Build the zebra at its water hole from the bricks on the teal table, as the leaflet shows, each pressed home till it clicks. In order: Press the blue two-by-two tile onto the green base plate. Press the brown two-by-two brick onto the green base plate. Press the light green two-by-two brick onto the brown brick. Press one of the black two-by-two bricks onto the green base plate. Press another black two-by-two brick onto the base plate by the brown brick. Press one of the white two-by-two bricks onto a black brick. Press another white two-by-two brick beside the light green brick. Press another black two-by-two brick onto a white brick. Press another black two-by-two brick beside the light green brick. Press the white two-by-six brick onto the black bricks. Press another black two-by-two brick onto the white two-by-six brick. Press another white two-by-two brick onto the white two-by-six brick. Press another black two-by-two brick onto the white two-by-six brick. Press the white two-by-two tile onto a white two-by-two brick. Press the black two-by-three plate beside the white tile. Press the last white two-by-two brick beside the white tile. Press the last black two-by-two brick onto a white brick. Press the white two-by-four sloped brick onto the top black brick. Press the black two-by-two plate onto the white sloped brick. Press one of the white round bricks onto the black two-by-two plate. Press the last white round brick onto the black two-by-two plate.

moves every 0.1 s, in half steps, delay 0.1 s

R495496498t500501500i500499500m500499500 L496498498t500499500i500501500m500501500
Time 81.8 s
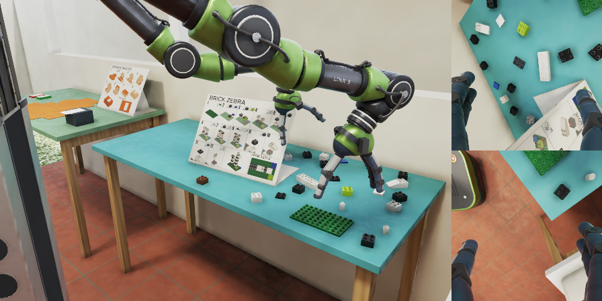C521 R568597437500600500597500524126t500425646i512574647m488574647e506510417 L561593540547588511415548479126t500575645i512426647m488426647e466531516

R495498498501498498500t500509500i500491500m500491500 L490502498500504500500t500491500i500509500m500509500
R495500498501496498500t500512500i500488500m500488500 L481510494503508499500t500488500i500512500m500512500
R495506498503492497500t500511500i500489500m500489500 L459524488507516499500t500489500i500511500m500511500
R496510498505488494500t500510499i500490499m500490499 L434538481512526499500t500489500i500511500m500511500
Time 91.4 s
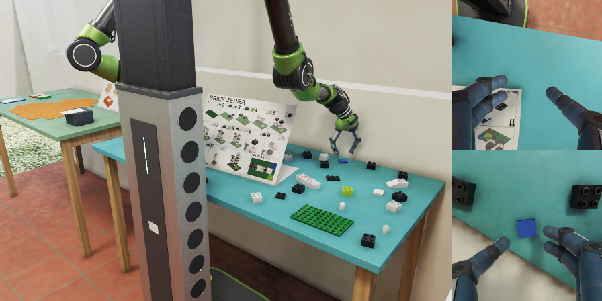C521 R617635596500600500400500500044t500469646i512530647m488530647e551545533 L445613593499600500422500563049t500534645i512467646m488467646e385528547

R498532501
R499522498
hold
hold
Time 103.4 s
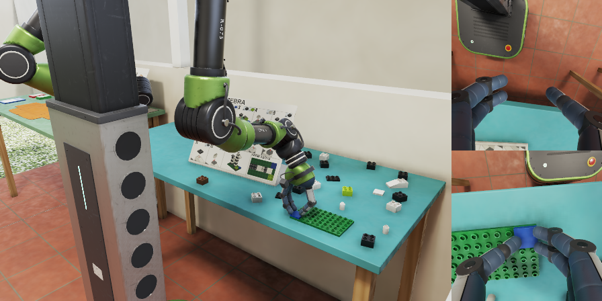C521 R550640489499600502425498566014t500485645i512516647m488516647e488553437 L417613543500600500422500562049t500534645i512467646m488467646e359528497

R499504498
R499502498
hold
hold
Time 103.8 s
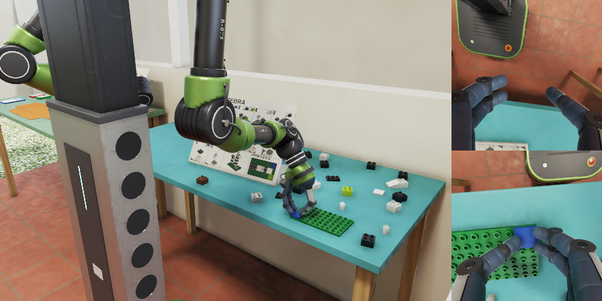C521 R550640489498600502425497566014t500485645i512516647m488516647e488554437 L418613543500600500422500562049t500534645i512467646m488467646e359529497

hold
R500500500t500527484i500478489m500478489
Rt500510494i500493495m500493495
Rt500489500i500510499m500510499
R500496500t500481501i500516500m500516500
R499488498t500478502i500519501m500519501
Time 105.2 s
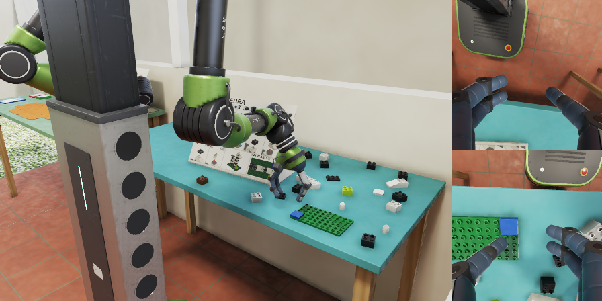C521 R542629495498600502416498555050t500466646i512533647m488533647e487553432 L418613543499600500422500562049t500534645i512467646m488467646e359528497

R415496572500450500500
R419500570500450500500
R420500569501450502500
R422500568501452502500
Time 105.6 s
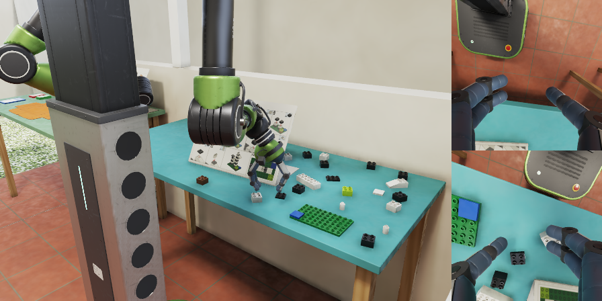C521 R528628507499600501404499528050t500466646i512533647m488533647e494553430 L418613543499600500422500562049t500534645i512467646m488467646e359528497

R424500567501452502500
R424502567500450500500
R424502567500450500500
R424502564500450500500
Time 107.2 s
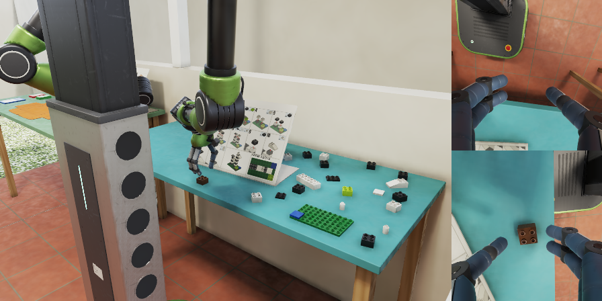C521 R476632552501600500432500426050t500466646i512533647m488533647e495554461 L417613544500600500422500562049t500534645i512467646m488467646e359528497

hold
hold
hold
hold
hold
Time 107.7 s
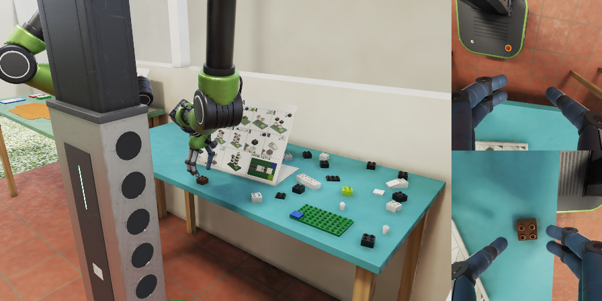C521 R475633554500600500435500424050t500466646i512533647m488533647e494554463 L417613543500600500422500562049t500534645i512467646m488467646e359528497

hold
R501498497
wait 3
R501514497t500504500i500496500m500496500
R501528497t500505500i500495500m500495500
R502540499t500505500i500495500m500495500
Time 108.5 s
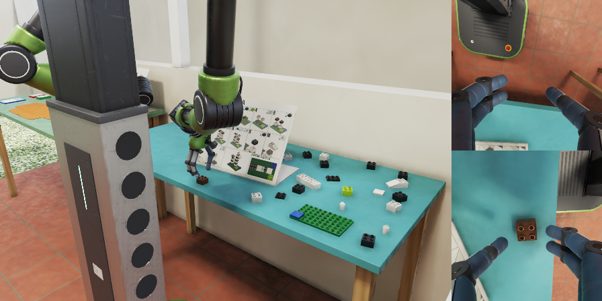C521 R475634553500600500435500424047t500468646i512532647m488532647e494554463 L418613543500600500422500562049t500534645i512467646m488467646e359528497

R502542499t500505500i500495500m500495500
R502532499t500505500i500495500m500495500
Rt500505500i500495500m500495500
Rt500505500i500495500m500495500
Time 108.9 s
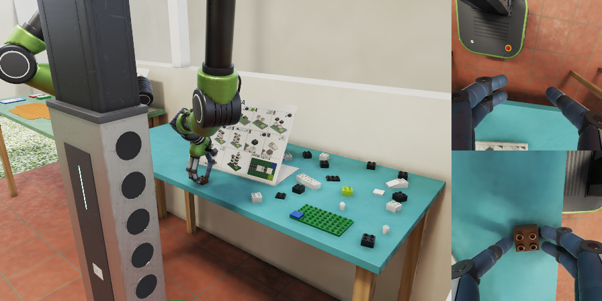C521 R475640553500600500435500424036t500473646i512526647m488526647e493554465 L417613543500600500422500562049t500534645i512467646m488467646e359528497

Rt500505500i500495500m500495500
Rt500505500i500495500m500495500
Rt500506498i500496499m500496499
Rt500518492i500487495m500486495
Rt500529486i500478491m500478491
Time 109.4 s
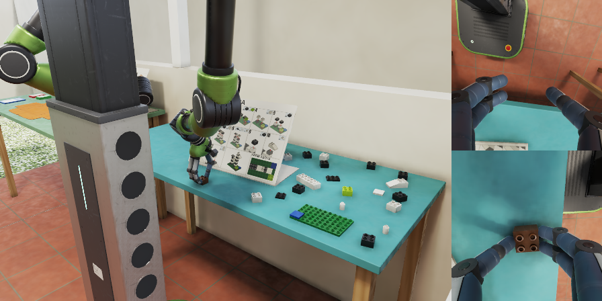C521 R475641553500600500435500424028t500477646i512522647m488522647e493554465 L418613543500600500422500562049t500534645i512467646m488467646e359528497

Rt500531484i500475489m500474489
Ri500474489
R502494499
R501484497t500529486
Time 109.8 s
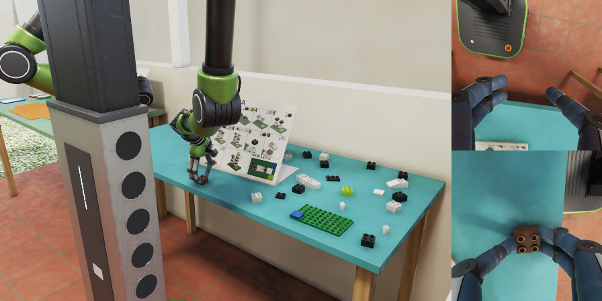C521 R475641553500600500435500424025t500480644i512522646m488522647e493554465 L418613543500600500422500562049t500534645i512467646m488467646e359528497

R512470493500506500500
R529458482498516501500
R554456466498528501500
R576462452498540501500
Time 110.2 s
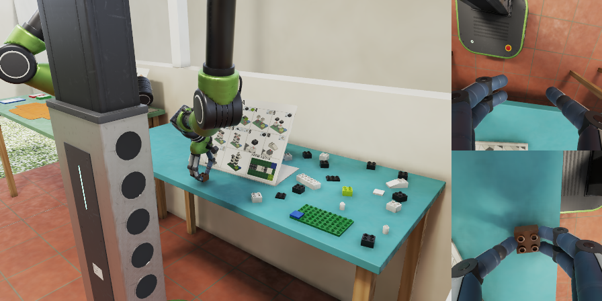C521 R476637552500600500432500426025t500480644i512522646m488522647e494554463 L417613543500600500422500562049t500534645i512467646m488467646e359528497

R593474442498546501500
R598482438498548501500
R597488439500548500500
R593492442500550500500
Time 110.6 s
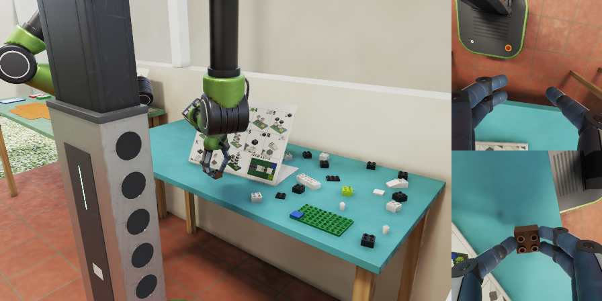C521 R490632544499600500416499445025t500480644i512522646m488522647e498555453 L418613543500600500422500562049t500534645i512467646m488467646e359528496

R593494444499550498500
R591494445497550499500
R588494445498550501500
R586494446500550500500
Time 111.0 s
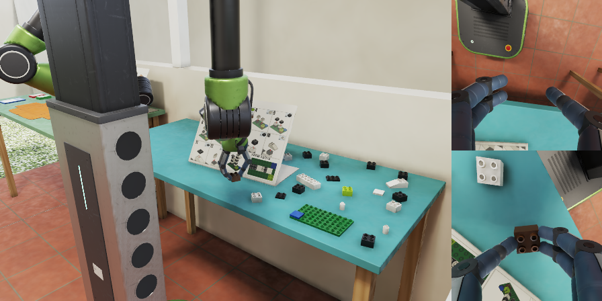C521 R506630534498600500404498472025t500480644i512522646m488522647e499555446 L418613543500600500422500562049t500534645i512467646m488467646e359528496

R588496445500548500500
R588496448500548500500
R588496445498548501500t500528486m500473488
R588496445498550501500
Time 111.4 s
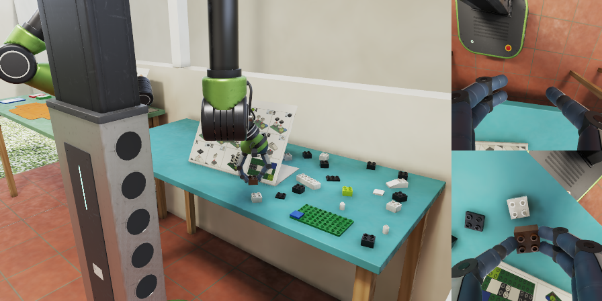C521 R521630525497600501400497501025t500480644i512522646m488522647e498555441 L418613543500600500422500562049t500534645i512467646m488467646e359528497

R590496444500550500500
R590496444499550498500
R593498442499548498500
R596498442500548500500
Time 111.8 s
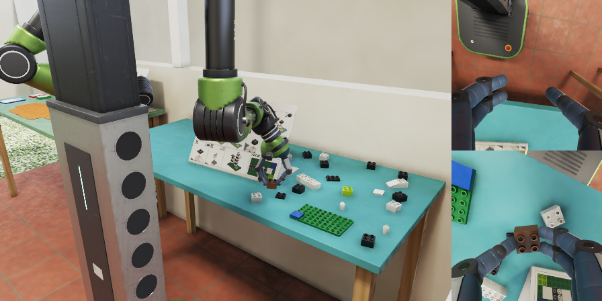C521 R537629516496600502405496530025t500480644i512522646m488522647e495555440 L418613543500600500422500562049t500534645i512467646m488467646e359528497

R598502441500548500500
R596506442500546500500
R581512449499538498500
R559518463499528498500
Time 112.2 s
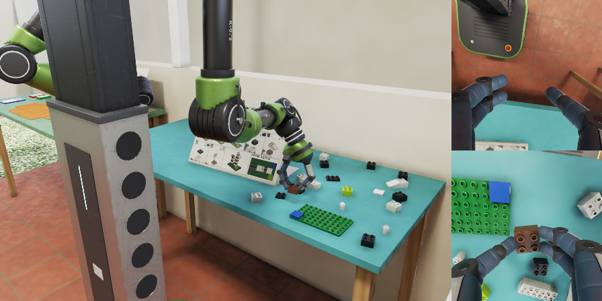C521 R553629506496600503417495555025t500480644i512522646m488522647e494555443 L418613543500600500422500562049t500534645i512467646m488467646e359528497

R536518478499518498500
R518512491
hold
hold
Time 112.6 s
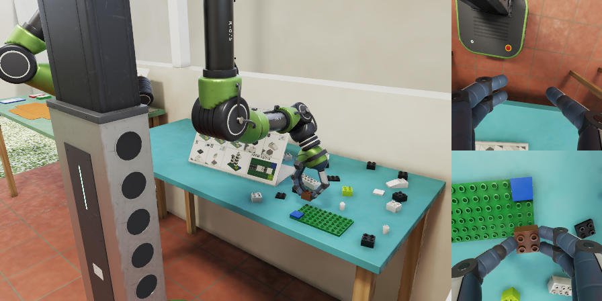C521 R561632501496600503425495566025t500480644i512522646m488522647e496555447 L418613543499600500422500562049t500534645i512467646m488467646e359528497

hold
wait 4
Rt500528487i500473488
hold
hold
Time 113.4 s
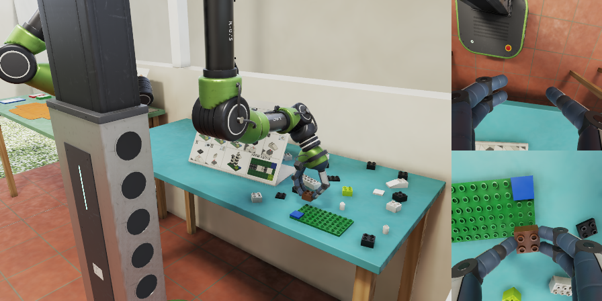C521 R561632501497600503425496566025t500480644i512522646m488522647e496555447 L418613543499600500422500562049t500534645i512467646m488467646e359528497

R497516499
R497530499
R497536499
R500530500
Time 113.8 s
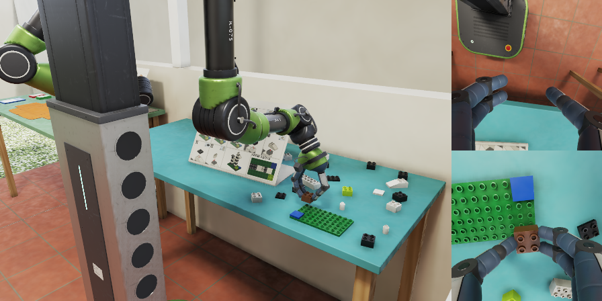C521 R561634501497600503425496566025t500480644i512522646m488522646e496555447 L418613543500600500422500562049t500534645i512467646m488467646e359528497

R500522500
R500518500
R500514500
R500514500
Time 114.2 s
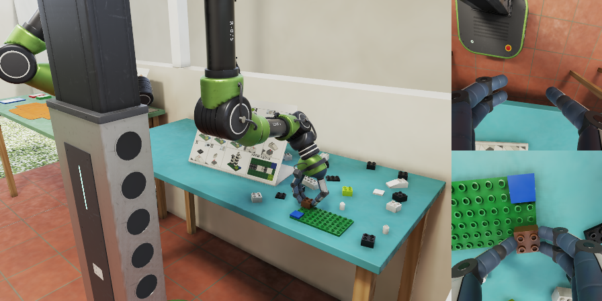C521 R561639501497600503425496566025t500480644i512522646m488522646e497555448 L418613543499600500422500562049t500534645i512467646m488467646e359528497

R499514498
R499518498
R499518498
R500520500
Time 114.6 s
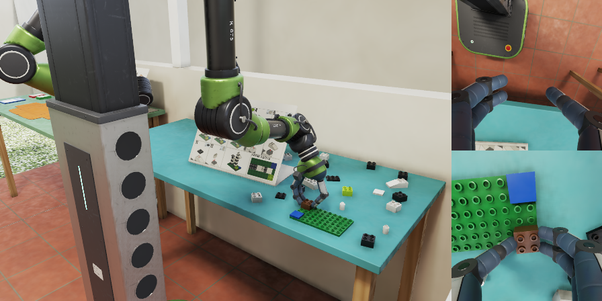C521 R561640501497600503425496566025t500480644i512522646m488522646e497555449 L417613543500600500422500562049t500534645i512467646m488467646e359528497

Rt500530485i500475490m500475490
hold
R501510497
R499502498
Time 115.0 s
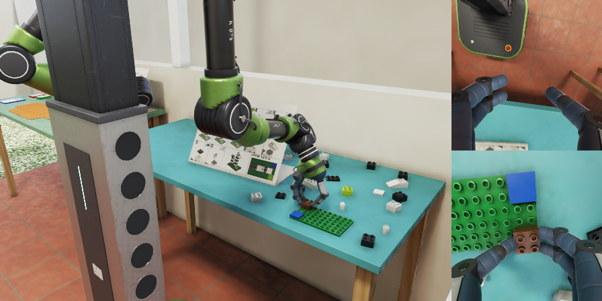C521 R561640501498600503425496566025t500480644i512522646m488522646e497555449 L417613543500600500422500562049t500534645i512467646m488467646e359528497

R499500498
hold
hold
hold
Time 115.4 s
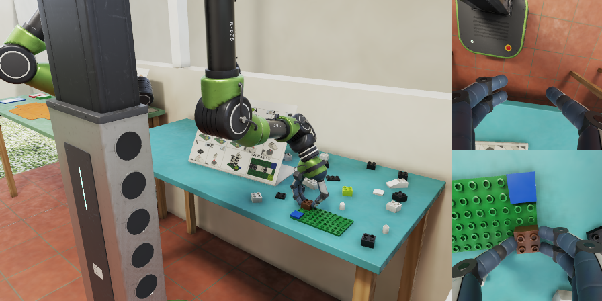C521 R561640501497600503425496566025t500480644i512522646m488522646e497555448 L418613543500600500422500562049t500534645i512467646m488467646e359529497

R500500500t500523490i500481493m500480493
Rt500508497i500493498m500493498
Rt500499500i500501500m500501500
R500498500t500498500i500502500m500502500
R499488498t500497500i500503500m500503500
